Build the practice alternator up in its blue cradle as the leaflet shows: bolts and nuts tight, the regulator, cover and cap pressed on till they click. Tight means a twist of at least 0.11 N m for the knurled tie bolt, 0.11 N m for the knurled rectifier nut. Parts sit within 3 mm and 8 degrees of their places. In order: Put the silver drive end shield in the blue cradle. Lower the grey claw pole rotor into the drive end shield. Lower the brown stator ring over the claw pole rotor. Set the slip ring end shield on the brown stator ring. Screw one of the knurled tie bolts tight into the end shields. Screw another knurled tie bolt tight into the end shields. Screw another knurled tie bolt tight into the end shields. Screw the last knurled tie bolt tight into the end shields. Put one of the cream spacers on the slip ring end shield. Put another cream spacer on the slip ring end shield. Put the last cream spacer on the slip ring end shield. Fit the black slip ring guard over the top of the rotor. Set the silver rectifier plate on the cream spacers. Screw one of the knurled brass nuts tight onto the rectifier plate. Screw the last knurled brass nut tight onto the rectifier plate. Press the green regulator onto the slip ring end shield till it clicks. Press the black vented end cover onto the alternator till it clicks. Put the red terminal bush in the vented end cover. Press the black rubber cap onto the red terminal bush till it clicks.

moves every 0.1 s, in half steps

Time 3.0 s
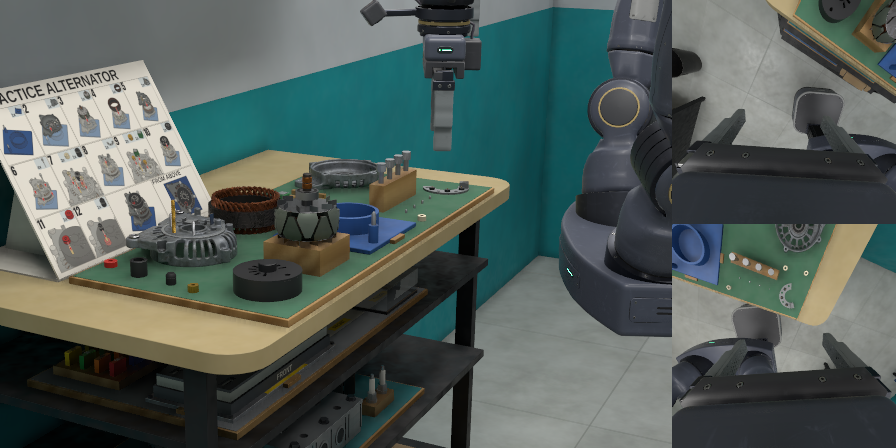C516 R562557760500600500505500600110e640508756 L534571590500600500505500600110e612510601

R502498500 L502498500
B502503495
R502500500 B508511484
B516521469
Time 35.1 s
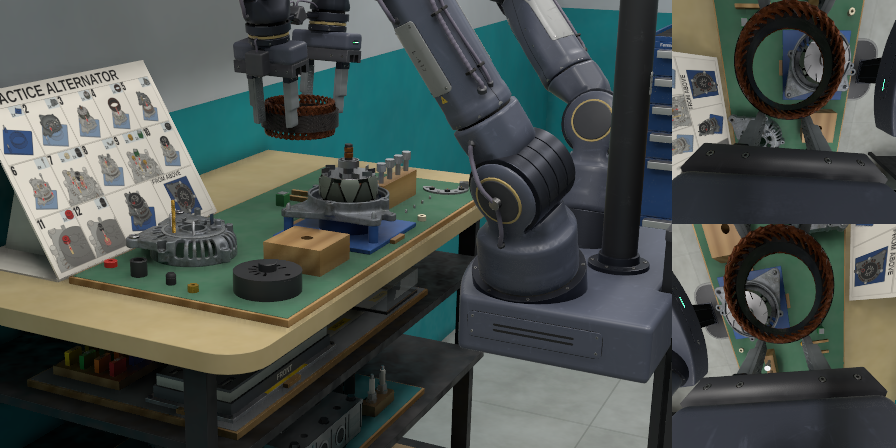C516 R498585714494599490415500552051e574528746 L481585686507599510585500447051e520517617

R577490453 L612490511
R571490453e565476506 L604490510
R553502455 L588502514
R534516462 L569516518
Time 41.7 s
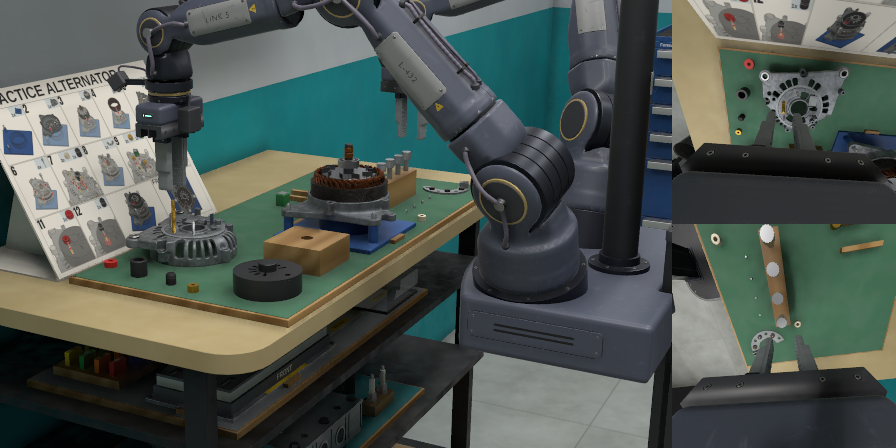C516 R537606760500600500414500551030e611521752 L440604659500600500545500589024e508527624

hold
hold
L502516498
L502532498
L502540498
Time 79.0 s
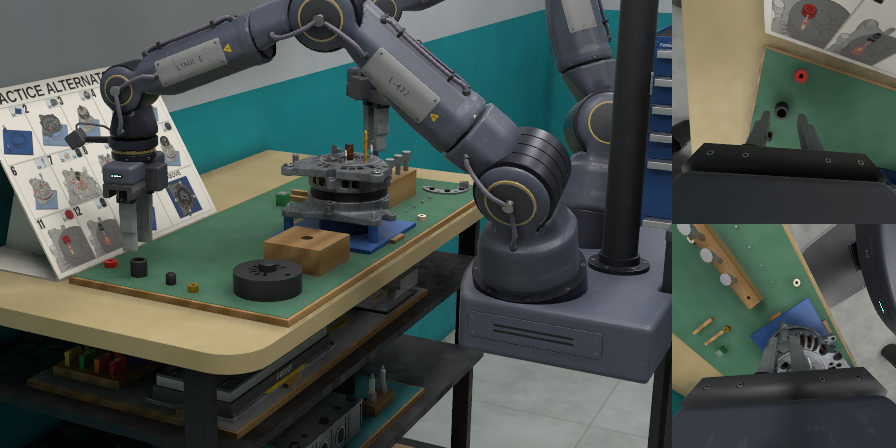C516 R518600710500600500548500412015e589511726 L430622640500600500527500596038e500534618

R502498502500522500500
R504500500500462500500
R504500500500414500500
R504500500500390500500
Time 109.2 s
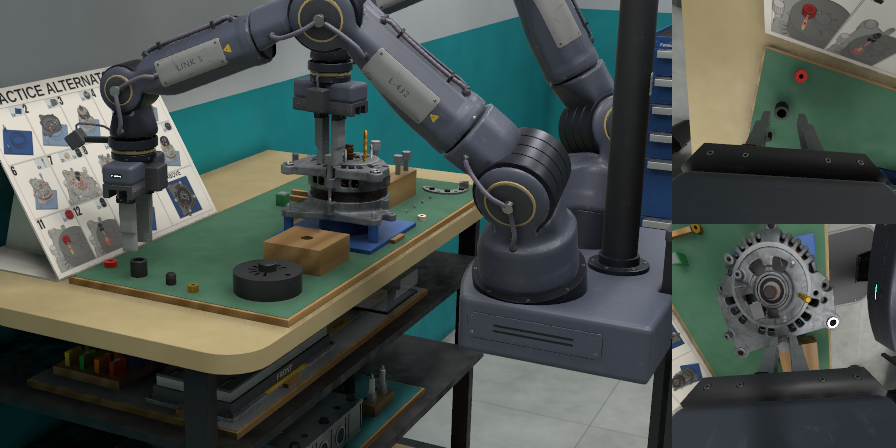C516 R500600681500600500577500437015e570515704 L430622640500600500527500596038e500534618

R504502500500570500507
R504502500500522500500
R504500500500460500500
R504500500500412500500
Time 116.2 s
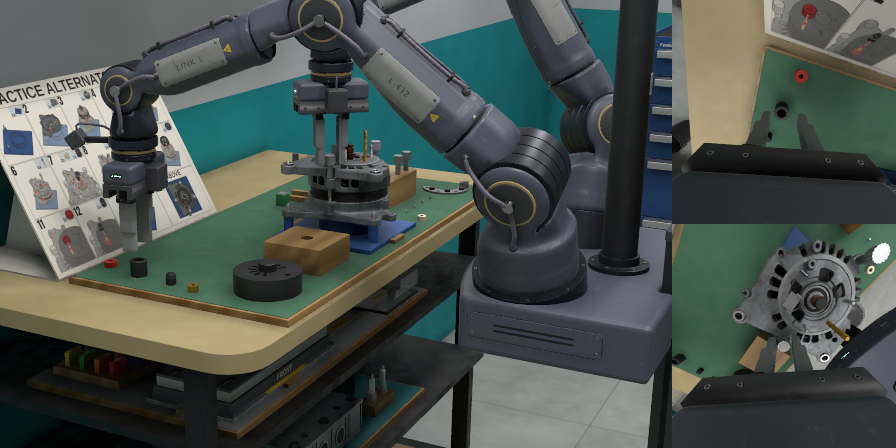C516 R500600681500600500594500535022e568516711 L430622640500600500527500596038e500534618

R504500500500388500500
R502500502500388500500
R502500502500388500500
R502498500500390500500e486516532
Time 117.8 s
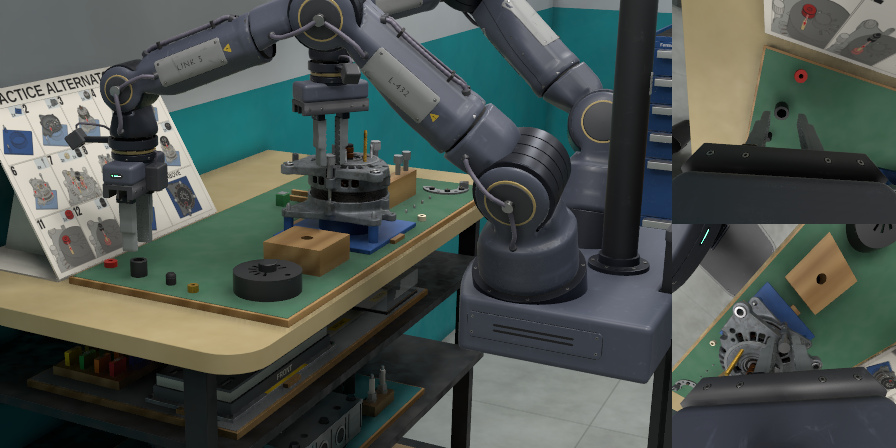C516 R500600680501600500415500447022e558531732 L430622640500600500527500596038e500534618

R502500502500388500500
R502498502500388500500
R504498500500396500478
R502498500500436500500
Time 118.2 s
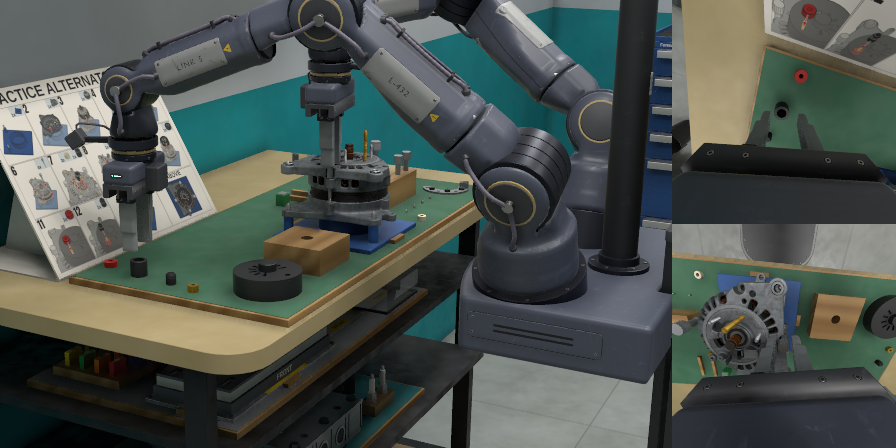C516 R500600681501600500476501403022e555536736 L430622640500600500527500596038e500534618

R502500500500482500500
hold
hold
hold
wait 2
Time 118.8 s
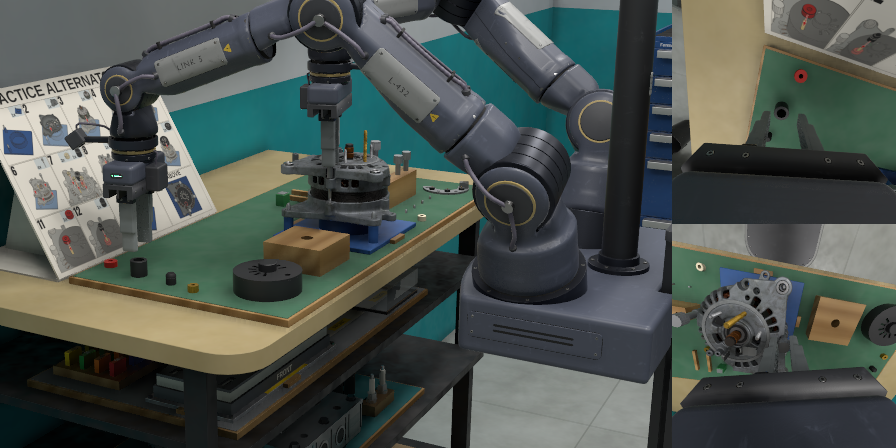C516 R500600681501600501478501402015e554537736 L430622640500600500527500596038e500534618

R504500500498548502500
R504500500500594502500e509484491
R504500500500610500500
R504500500500608500500
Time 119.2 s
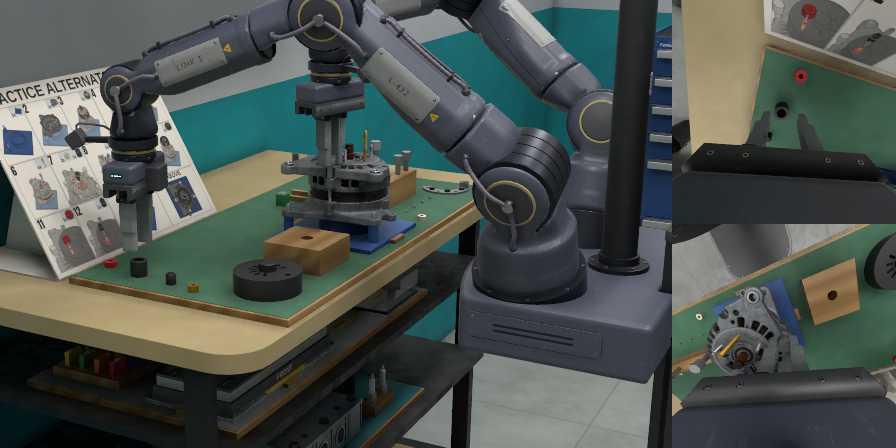C516 R500600681500600500424500435015e556533734 L430622640500600500527500596038e500534618

R504500500500612500500
R504500500500612500500
R504500500500612500500
R504500500500612500500
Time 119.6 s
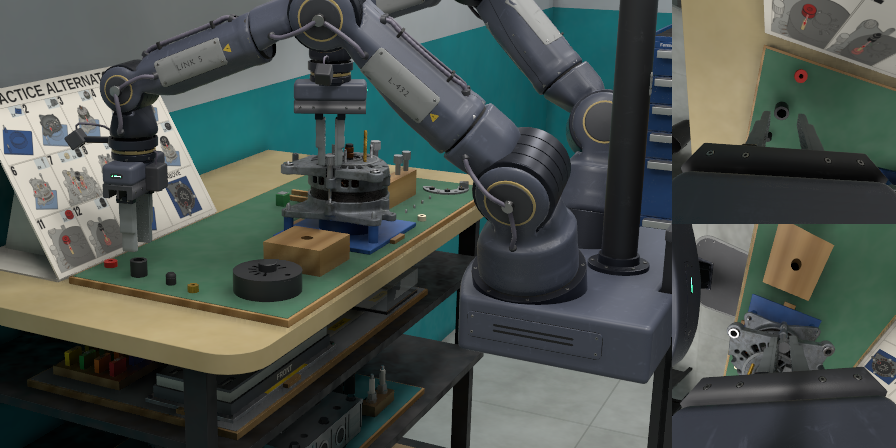C516 R500600681500600500401500513015e560528729 L430622640500600500527500596038e500534618

R504500500500610500500e508486483
R504500500500608500500
R504500500500610500500
R504500500500612500500
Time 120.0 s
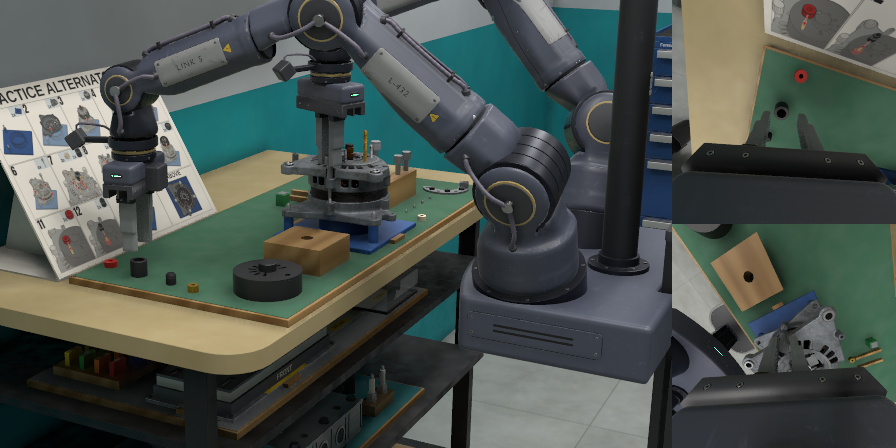C516 R499600681500600500442500582015e562524725 L430622640500600500527500596038e500534618

R504500500500610500500
R504500500500608500500
R506500499500612500500
R506500499500612500500
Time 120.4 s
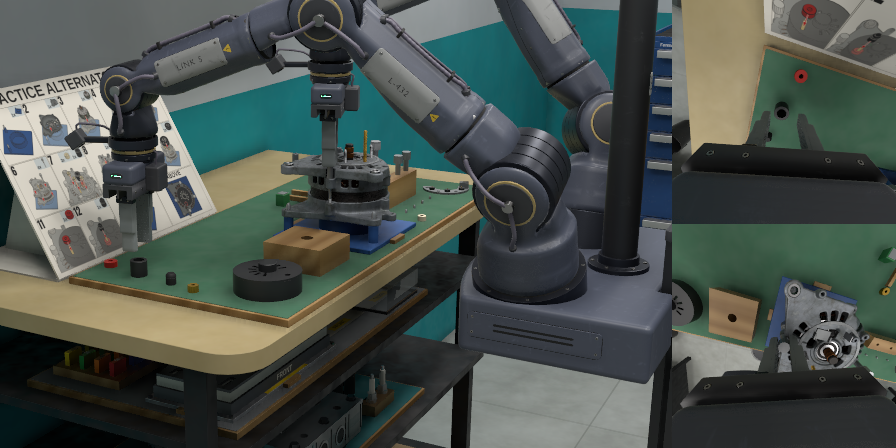C516 R499600681500600500521500598015e565520719 L430622640500600500527500596038e500534618

R506500499500608500500
R506500499500610500500e506492479
R506500499500608500500
R504500500500612500500
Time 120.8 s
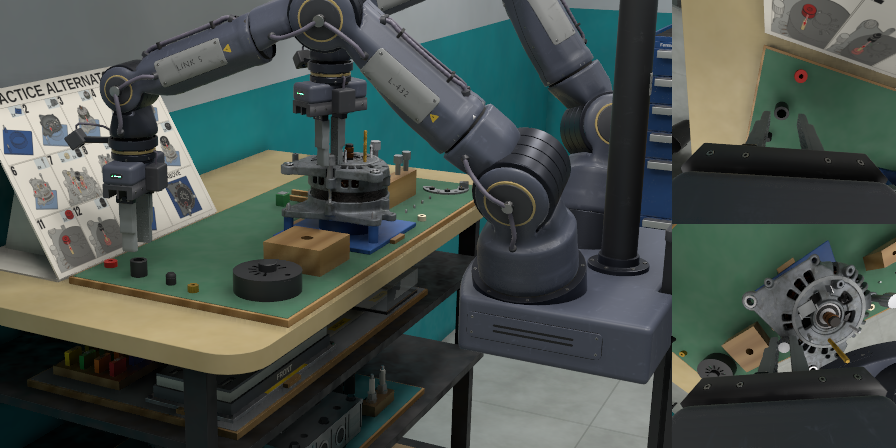C516 R499600681500600500586500551015e567518714 L430622640500600500527500596038e500534618

R504500498500610500500
R504500498500610500500
R504500498500612500500
R504500498500610500500
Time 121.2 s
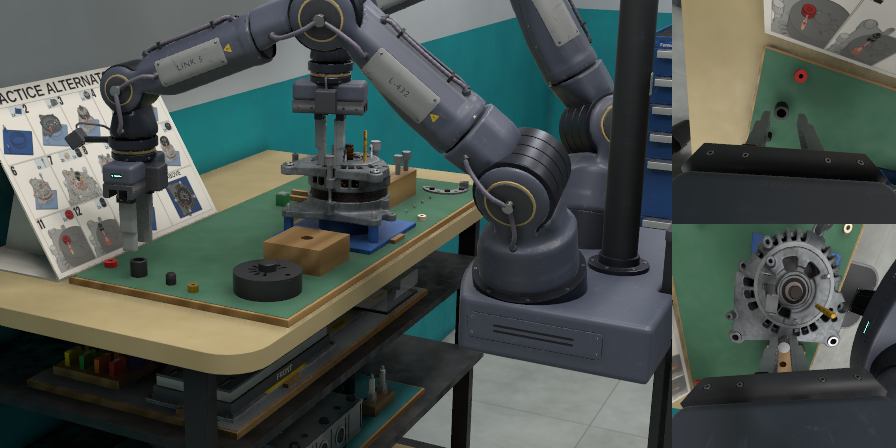C516 R500600681500600500596500471015e569516707 L430621640500600500527500596038e500534618

R504500498500608500500
R504500498500602500514e503496477
R504500498500566500507
R504500500500522500500
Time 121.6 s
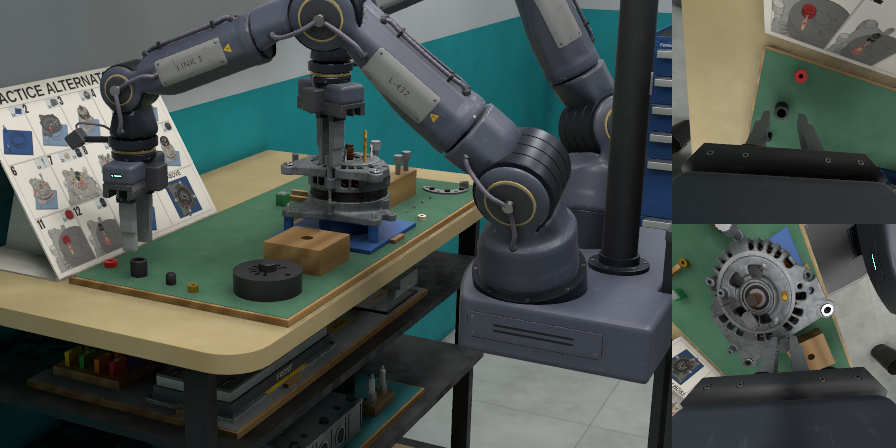C516 R500600681500600500563500422021e570514703 L430621640500600500527500596038e500534618

R504500500500460500500
R502498502500412500500
R502498502500392500500
R502498502500390500500
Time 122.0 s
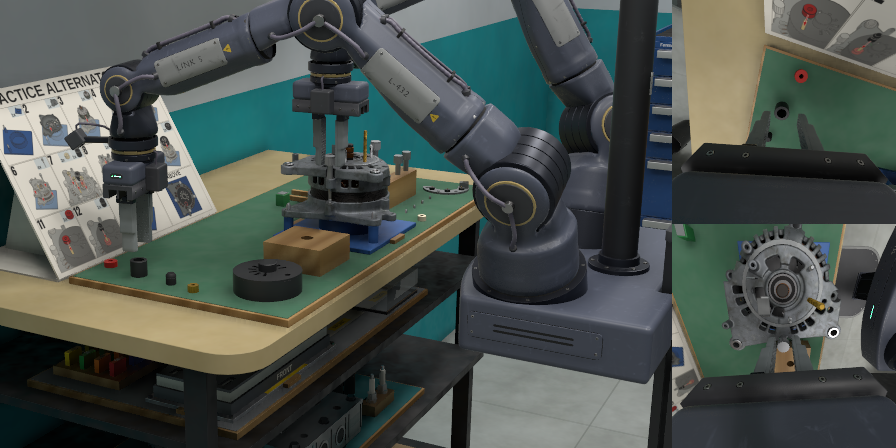C516 R500600681500600500596500474022e569515706 L430622640500600500527500596038e500534618

R502498500500386500500
R502498500500388500500
R502500500500388500500
R504500502500390500500e488514534
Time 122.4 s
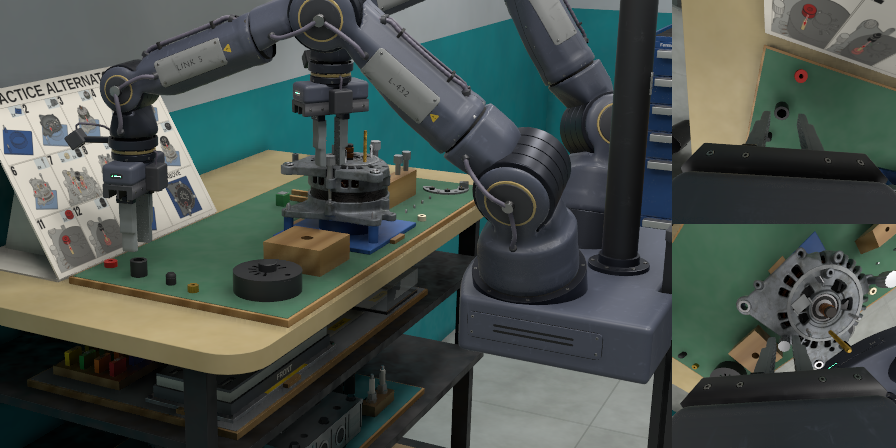C516 R500600680500600501584500554022e567517712 L430622640500600500527500596038e500534618

R504500502500390500500
R502498502498388500500
R502498500498390500500
R502498500500390500500
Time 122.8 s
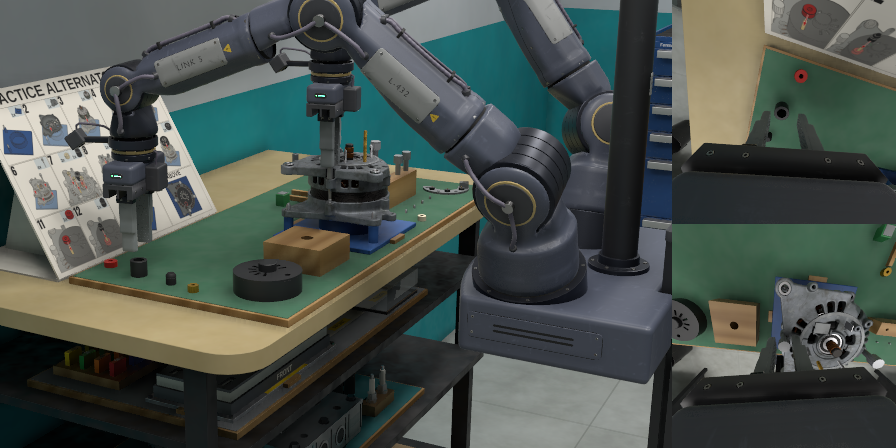C516 R500600680500600499517501599022e565520719 L430622640500600500527500596038e500534618

R504500500500388500500
R502500500500388500500
R502500502500388500500
R502498502500388500500e483522528
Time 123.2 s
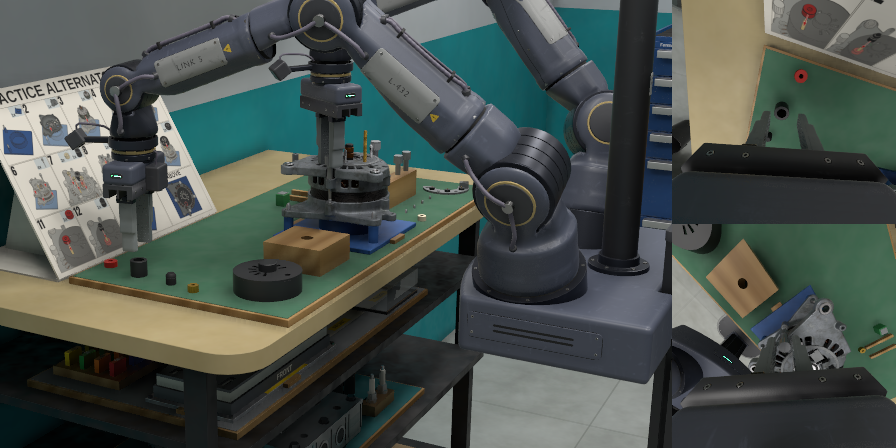C516 R500600681500600499438501579022e563523724 L430622640500600500527500596038e500534618

R504498500500388500500
R504500500500388500500
R502500500500388502500
R502500502500388500500
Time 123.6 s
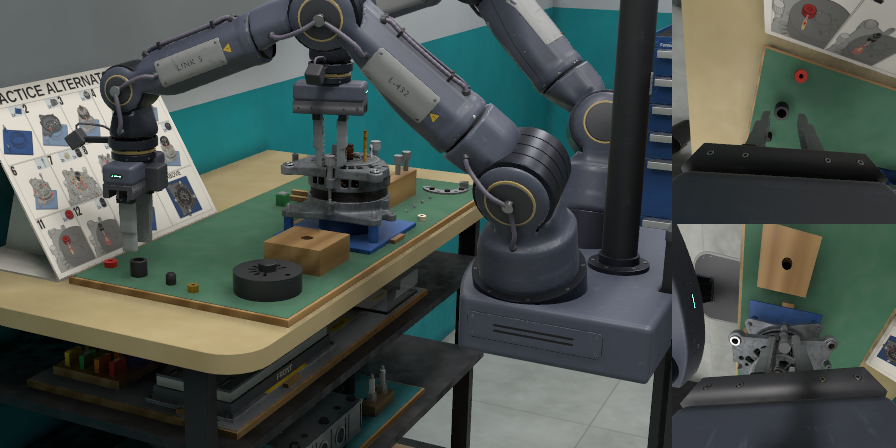C516 R500600680500600500400500508022e560527729 L430622640500600500527500596038e500534618

R504498502500386500500e483528524
R502498500500386500500
R502498500500388500500
R504498500500390500500
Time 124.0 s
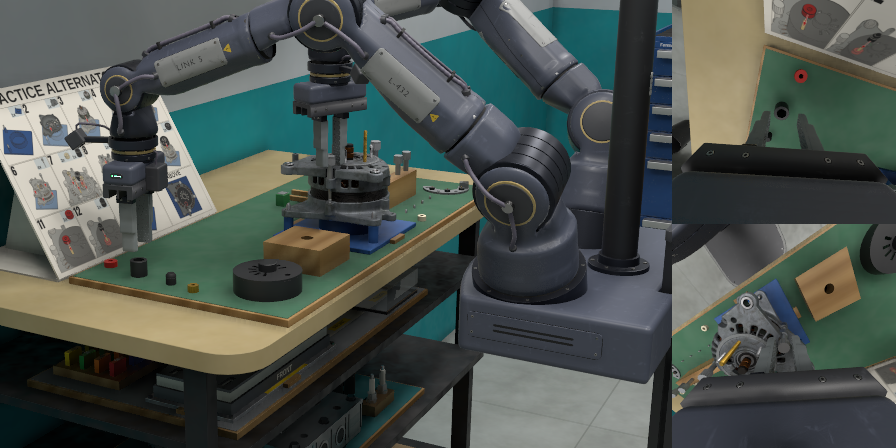C516 R500600680501600500428501431022e557533733 L430622640500600500527500596038e500534618

R502500502500390500500
R502500502500394500478e484530520
R502498500498436500500
hold
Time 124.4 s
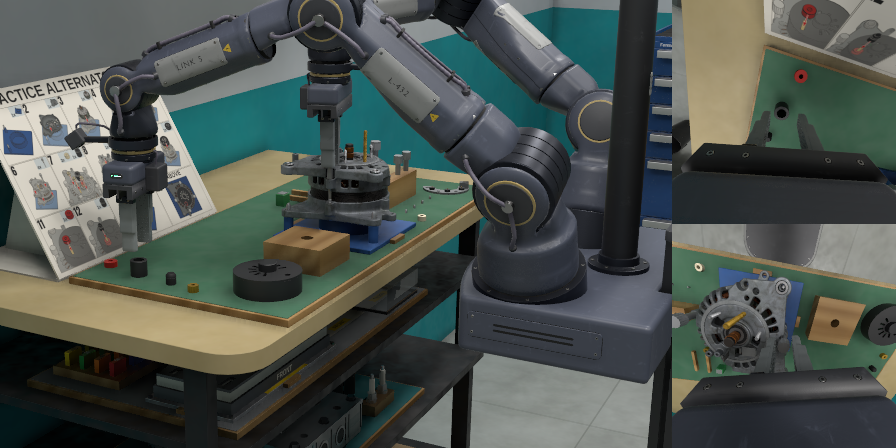C516 R500600681501600500478500402021e554537736 L430622640500600500527500596038e500534618

hold
hold
hold
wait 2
R504500500500548500500
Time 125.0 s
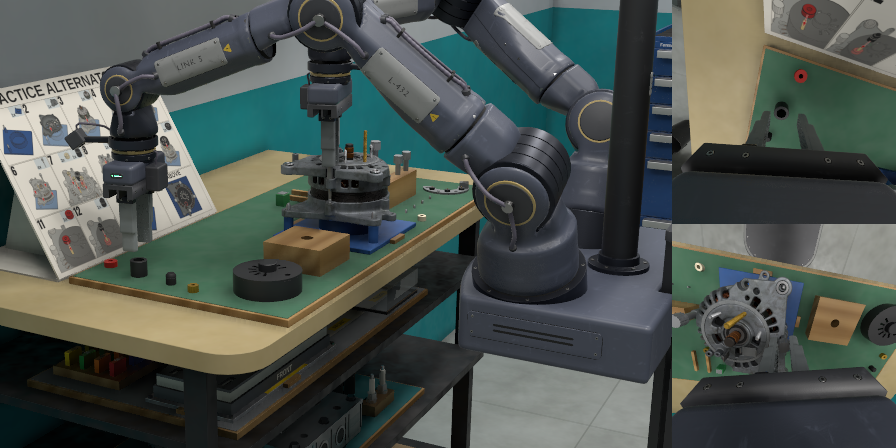C516 R500600681501600500478500402015e554537737 L430622640500600500527500596038e500534618

R504500500500592500500
R504500500502608500500
R504500500502610500500
R504500500500612500500e510480483
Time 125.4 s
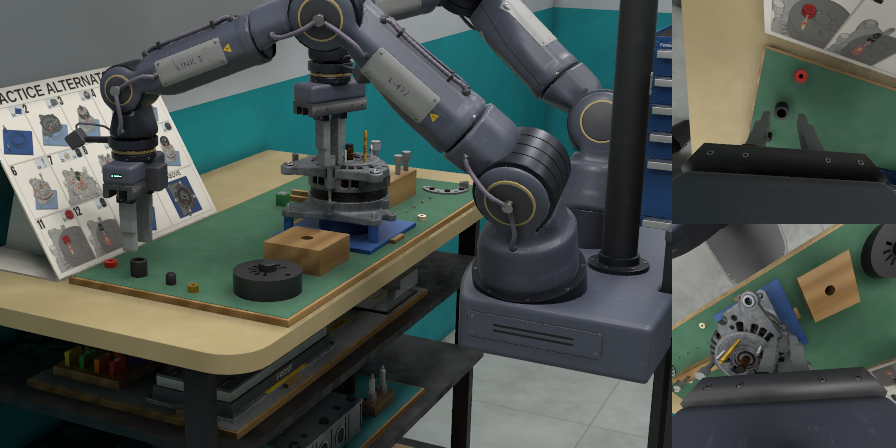C516 R500600681500600500418500443015e557532733 L430622640500600500527500596038e500534618

R504500500500610500500
R504500500500610500500
R504500500500612500500
R504500500500610500500
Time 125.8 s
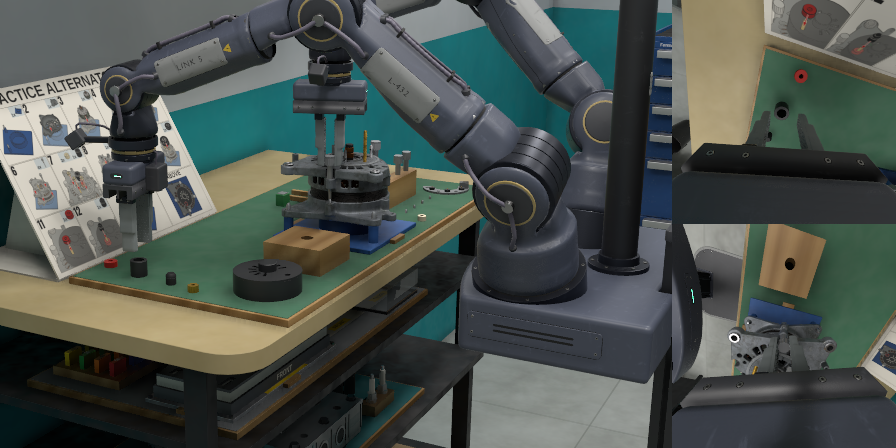C516 R500600681500600499403500522015e560527729 L430622640500600500527500596038e500534618

R504500500500610500500e508484481
R504500500500610500500
R504500500500610500500
R504500500500610500500
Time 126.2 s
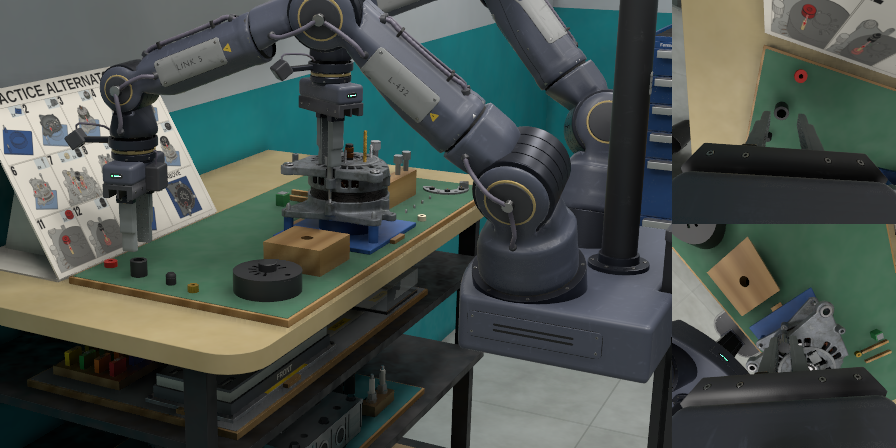C516 R499600681499600500450500587015e563523724 L430622640500600500527500596038e500534618

R504500500500610500500
R506500499500612500500
R506500499500610500500
R506500499500612500500
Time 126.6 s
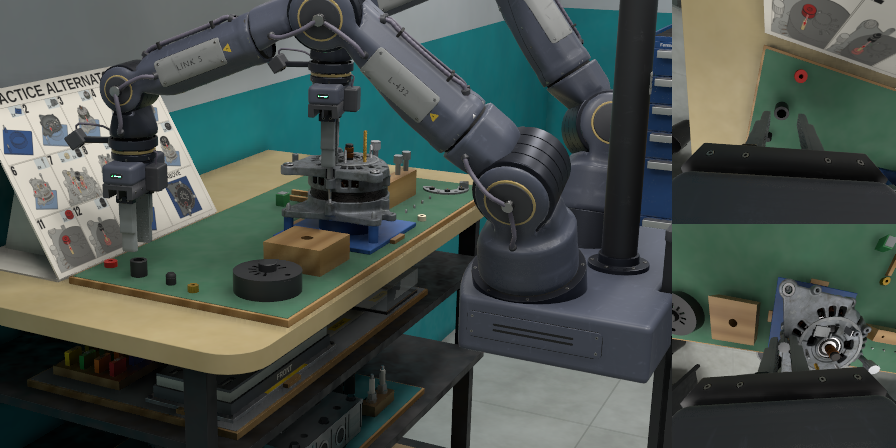C516 R499600681499600500530500595015e566519718 L430622640500600500527500596038e500534618

R506500499500610500500e506494479
R506500499500608500500
R504500500498612500500
R504500498498610500500
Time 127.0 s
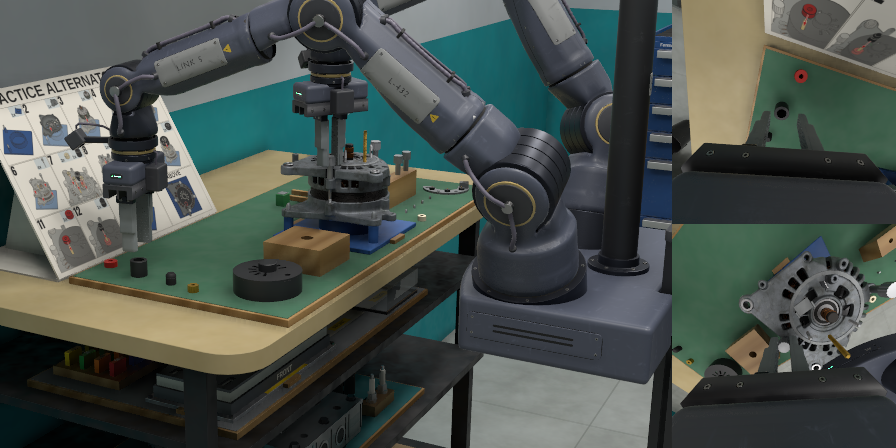C516 R500600681500600501590500543015e567517713 L430622640500600500527500596038e500534618

R504500498500612500500
R504500498500610500500
R504500498500610500500
R504500498500612500500
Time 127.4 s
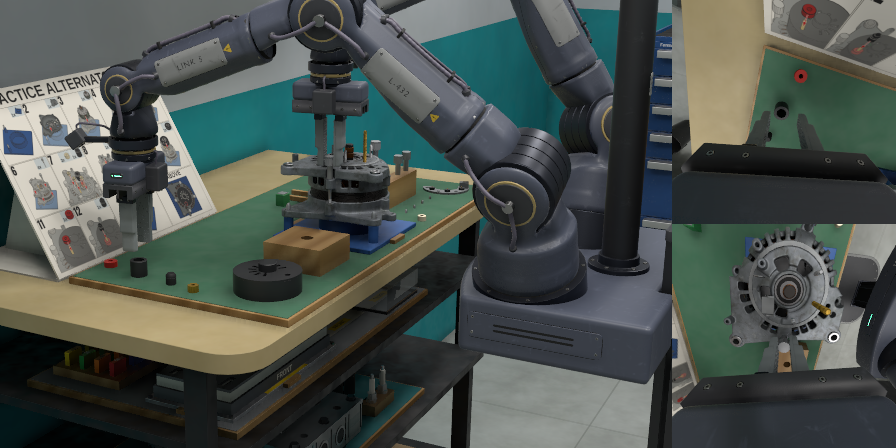C516 R500600681500600501593500462015e569515706 L430621640500600500527500596038e500534618

R504500498500604500514
R504500498500570500507
R504500500500520500500
R504500500500460500500
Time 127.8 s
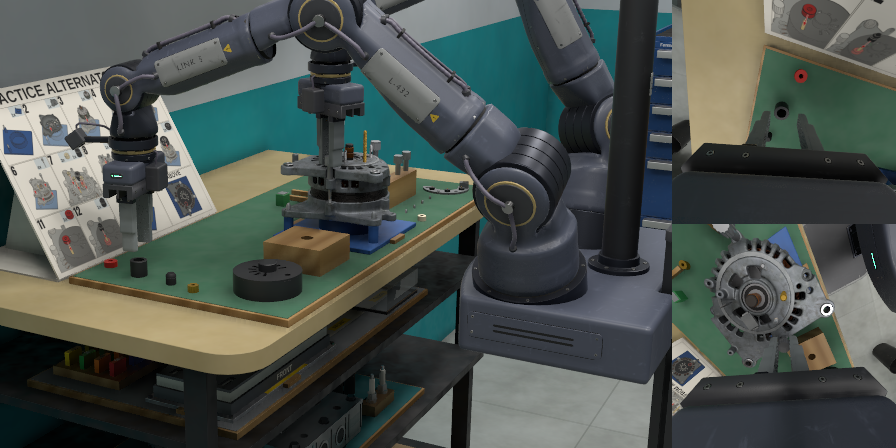C516 R500600681500600500563500422016e570514702 L430622640500600500527500596038e500534618

R504500500500412500500e490506531
R502498502500392500500
R502498502500390500500
R502498500500390500500
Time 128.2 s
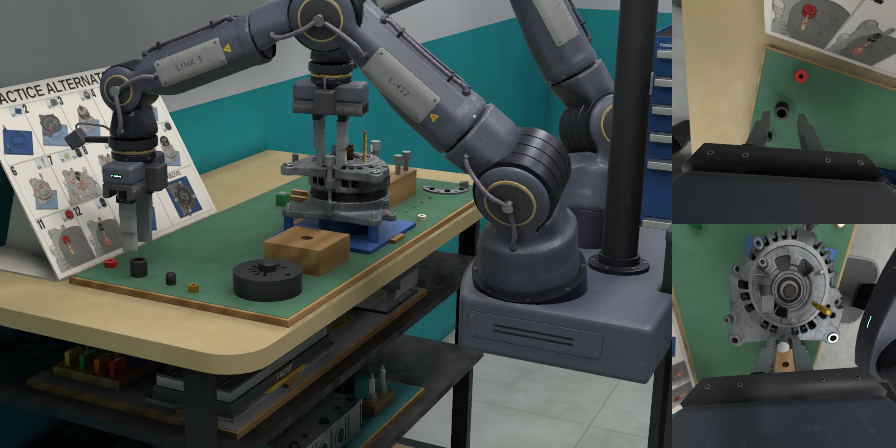C516 R500600681500600501599500484022e569516708 L430622640500600500527500596038e500534618

R502498500498388500500
R502500502498388500500
R502500502500388500500
R502500500500388500500
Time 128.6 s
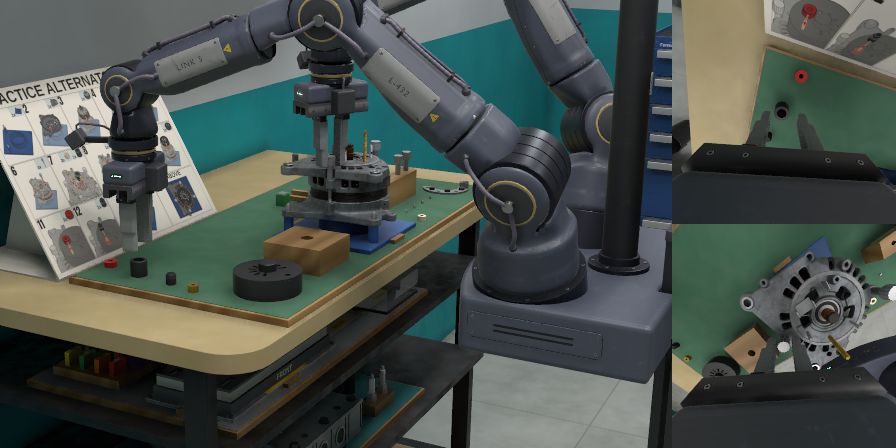C516 R500600681500600500578500563022e567518714 L430622640500600500527500596038e500534618

R502498500500390500500
R504498502500388500500e488518532
R504498500500388500500
R502500500500390500500
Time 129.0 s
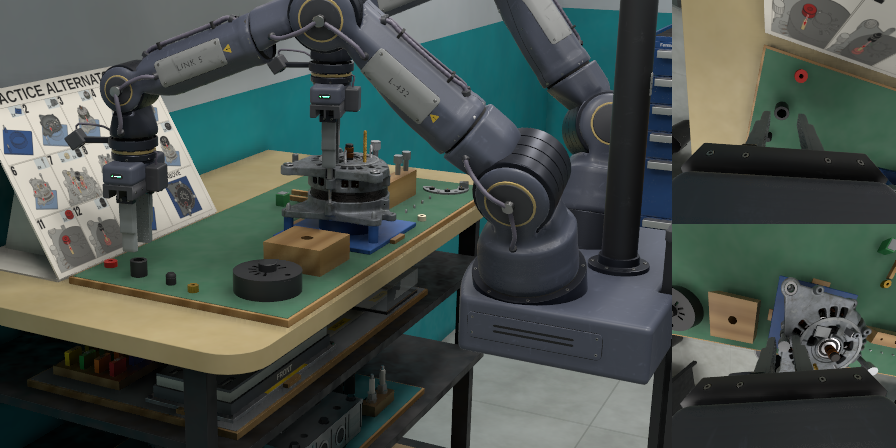C516 R500600681500600500507500600022e565521720 L430622640500600500527500596038e500534618

R502500500500388500500
R504500502500386500500
R504498502500388500500
R502498500500390500500e483522528
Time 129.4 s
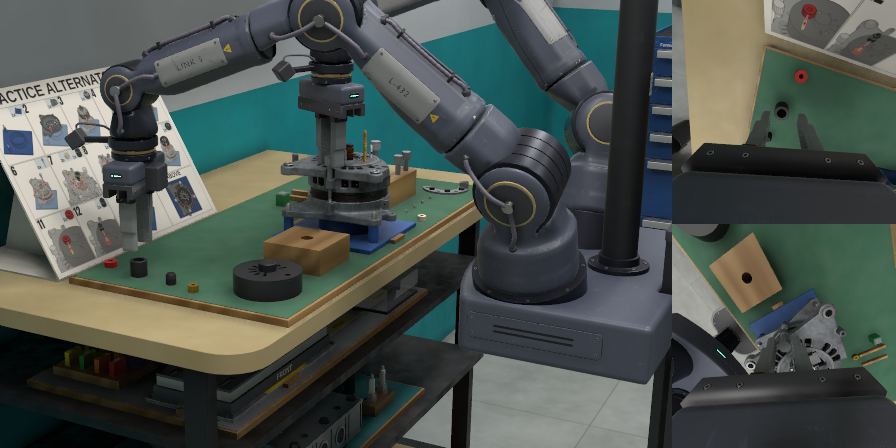C516 R500600681500600500430500571022e562524725 L430621640500600500527500596038e500534618

R502500500500390500500
R502500502500388500500
R504500500500388500500
R502498500500390500500
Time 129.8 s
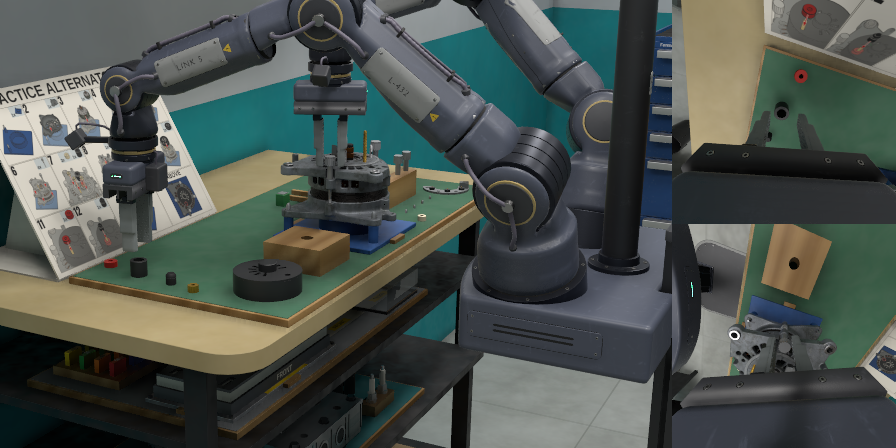C516 R500600680500600500400500497022e559529730 L430622640500600500527500596038e500534618

R502498502500388500500
R502498502498390500500e484530522
R504500502500388500500
R502500500500388502500
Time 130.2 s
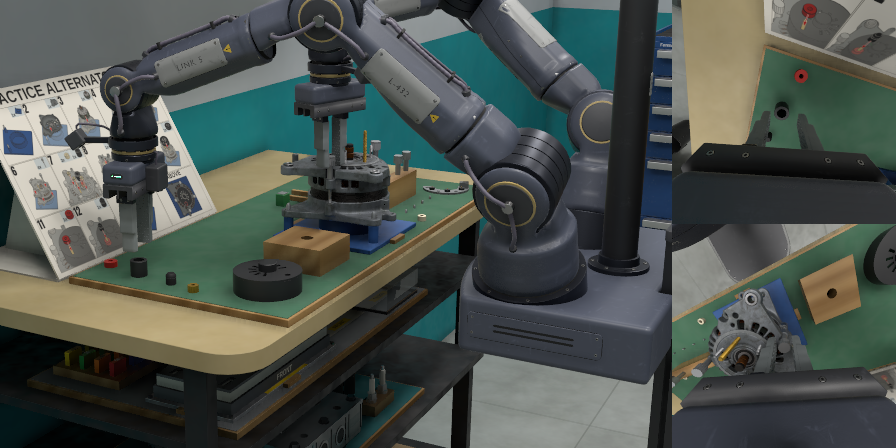C516 R500600681501600500435501424022e556534734 L430622640500600500527500596038e500534618

R502498500500396500478
R502498502500438500500
hold
hold
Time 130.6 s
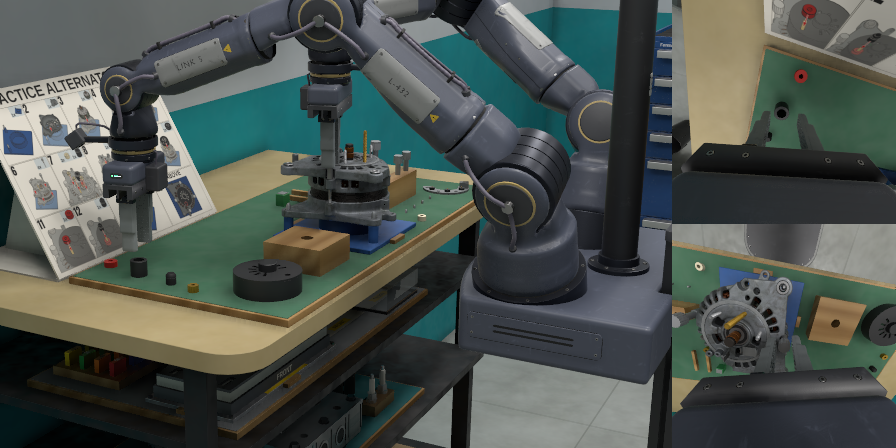C516 R500600681501600500478500402019e555537736 L430622640500600500527500596038e500534618

hold
hold
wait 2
R504500500500546500500e500496498
R504500500500590500500
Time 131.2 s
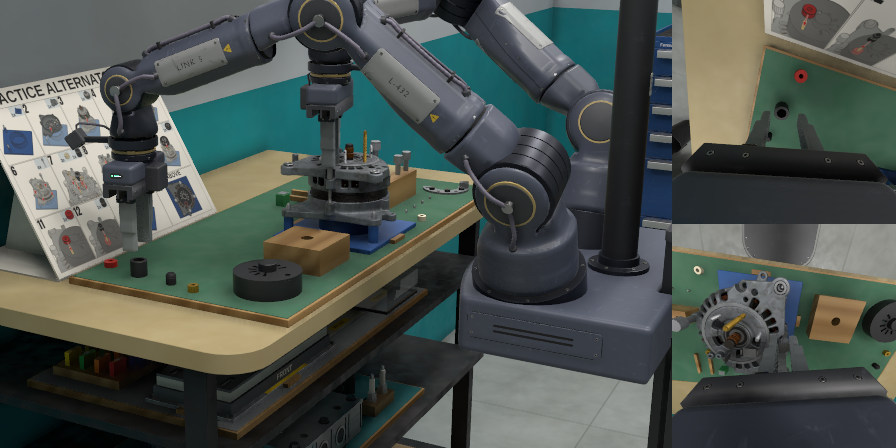C516 R500600681501600500466500406015e555536736 L430621640500600500527500596038e500534618

R504500500500606500500
R504500500500608500500
R504500500500608500500
R504500500500608500500e510482483
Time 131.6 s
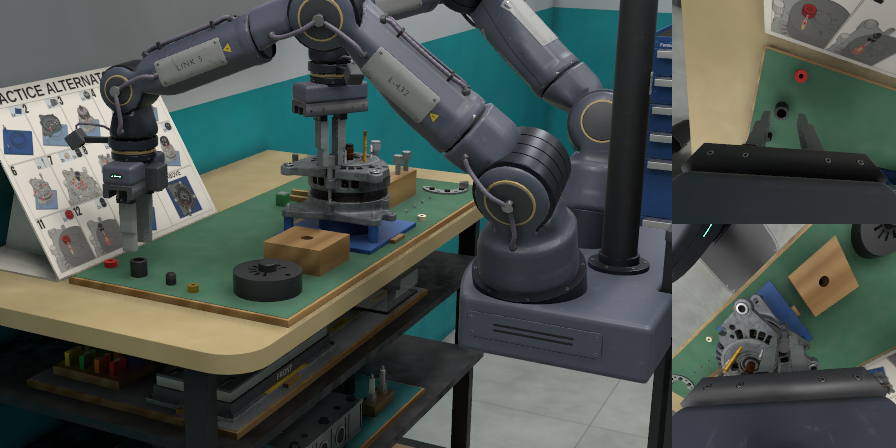C516 R500600681500600500409500459015e558531732 L430622640500600500527500596038e500534618

R504500500500606500500
R504500500500606500500
R504500500500610500500
R504500500500610500500
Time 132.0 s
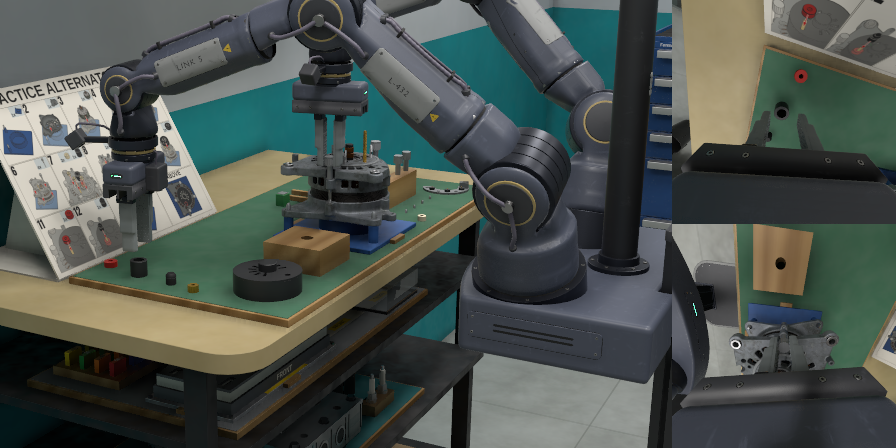C516 R500600681500600499407500537015e561526728 L430622640500600500527500596038e500534618

R504500500500608500500
R504500500500604500500e506488481
R504500500500578500500
R502498500500476500500
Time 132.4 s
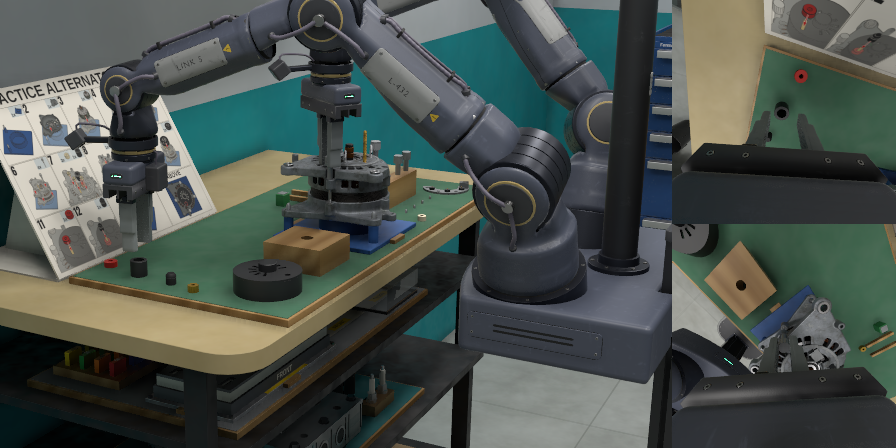C516 R499600681499600500453500588015e563523724 L430622640500600500527500596038e500534618

hold
R502498500
hold
hold
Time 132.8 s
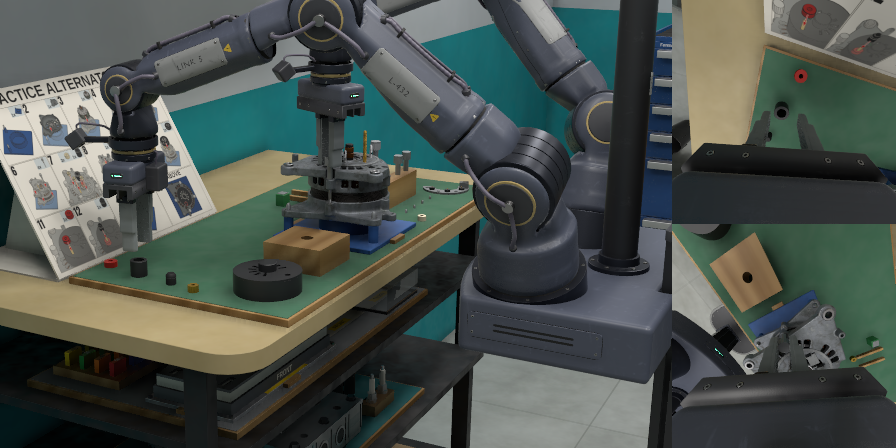C516 R500600681500600500435500576015e562524725 L430621640500600500527500596038e500534618

R502498500500542500500
R502498500500582500514
R502498500500568500507
R504498500500530500500
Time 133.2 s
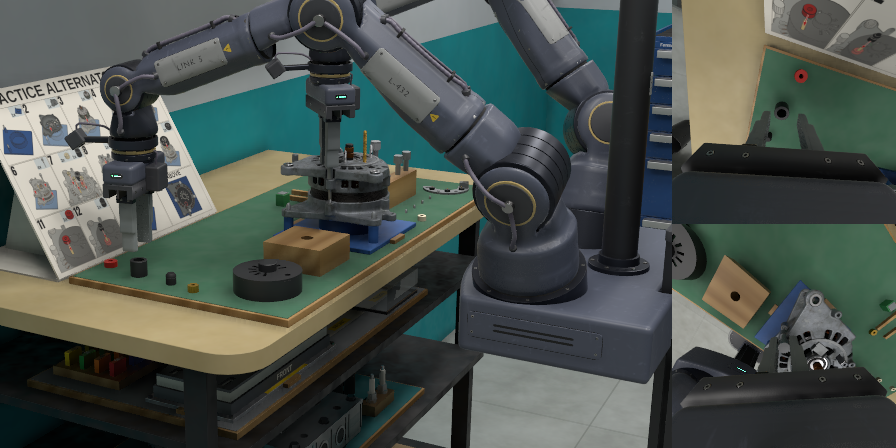C516 R499600681500600500471500596018e563522722 L430622640500600500527500596038e500534618

hold
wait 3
R502500502
hold
hold
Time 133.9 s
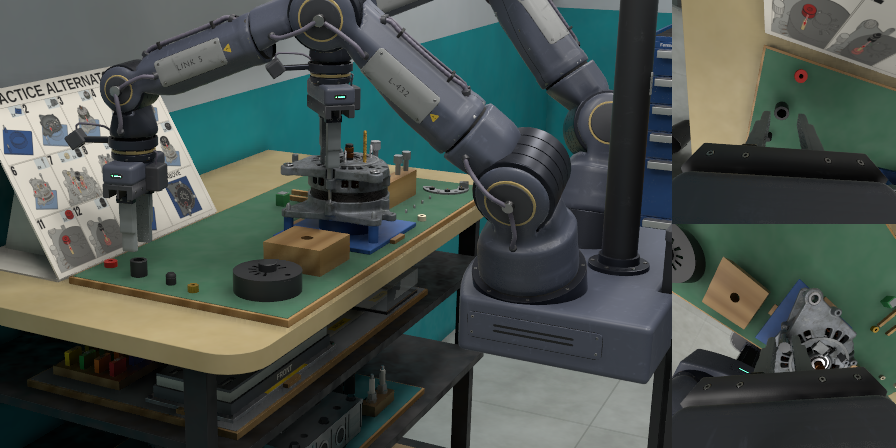C516 R499601681500600500472500596022e563522722 L430622640500600500527500596038e500534618

hold
hold
hold
R504498502
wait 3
R502474502
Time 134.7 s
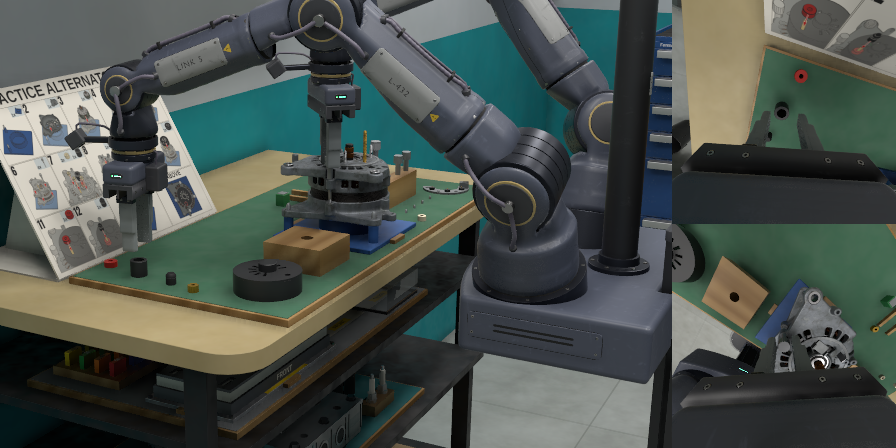C516 R500600681500600500472500596022e564522722 L430622640500600500527500596038e500534618

R505450507500500502508
R515438528500494502500
R529440555500488500500
R537454578500482500500
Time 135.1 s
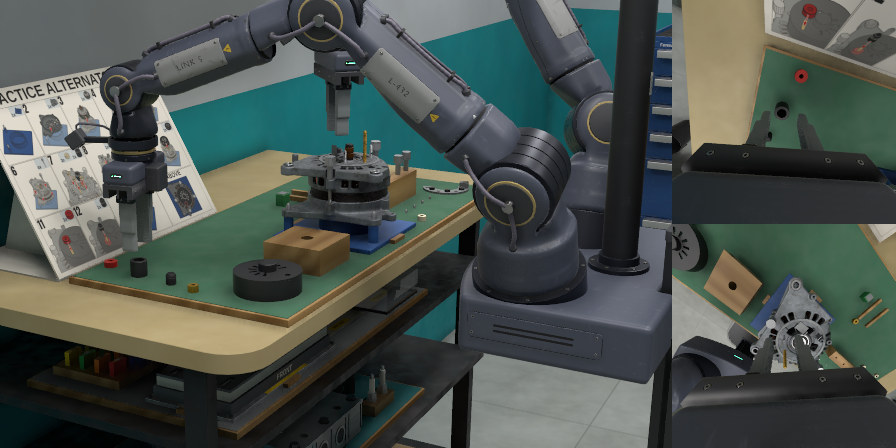C516 R503587689499600500466500594030e571518725 L430622640500600500527500596038e500534618

R545472589500480500500
R545494593500480500500
R545514593500478498500
R545526591500478498500
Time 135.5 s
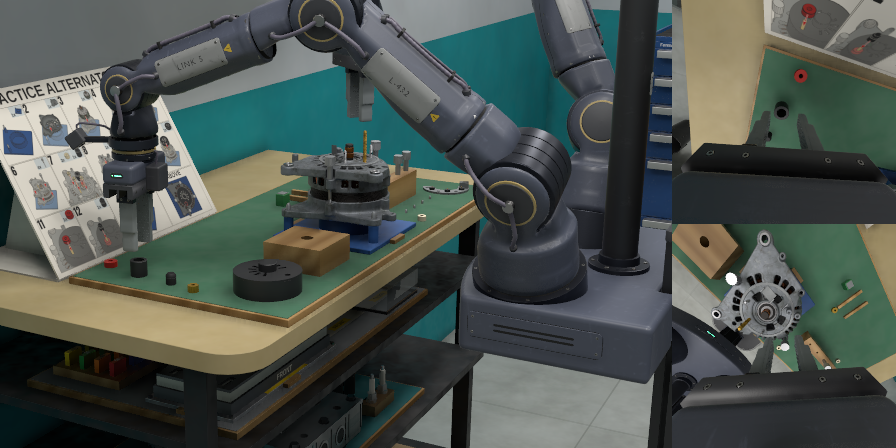C516 R513588709500600499451500587030e585515734 L430621640500600500527500596038e500534618

R545530591500480500500
R545532591502480500500
R545532589502480500500
R545532589500480500500
